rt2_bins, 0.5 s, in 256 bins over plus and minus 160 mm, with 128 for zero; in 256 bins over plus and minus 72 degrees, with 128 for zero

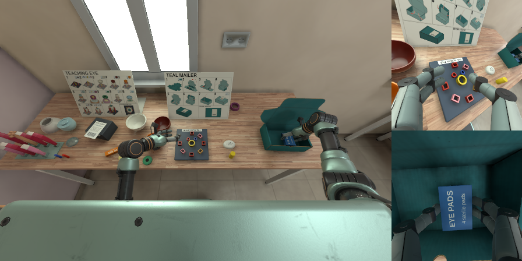R 509 -572 39, 16 -2 -99, -5 -100 2, 54, tips 0 -37 145, 12 34 147, -12 34 147. L 468 112 157, 61 -54 -57, -42 -84 34, 44, tips 0 31 145, 12 -30 146, -12 -29 147. Base. Head 0 57. Camera 122 -2 738, 54 0 -84, 0 -100 0

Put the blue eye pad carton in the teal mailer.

0 128 128 118 128 128 128 175 128 128 128 128 128 128 128 128 128 128 128 128 128 128 128 167 128 128 128 128 128 128 128 128 128 128 128 128 128 128
